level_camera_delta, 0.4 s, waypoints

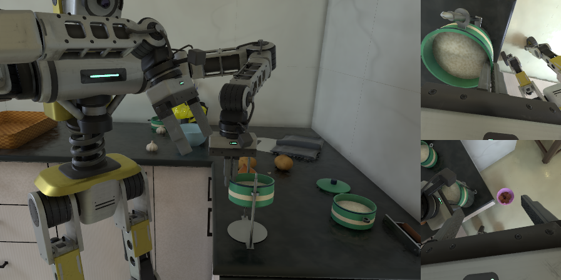R -21 184 582, 47 87 -16, -31 0 -95, 110. L 60 332 707, 0 100 -1, -100 0 -1, 4. Base. Camera 478, 1 31 95, 100 -3 0

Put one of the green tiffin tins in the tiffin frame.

R500500500500500500500 L499571500500500499496 B500500500
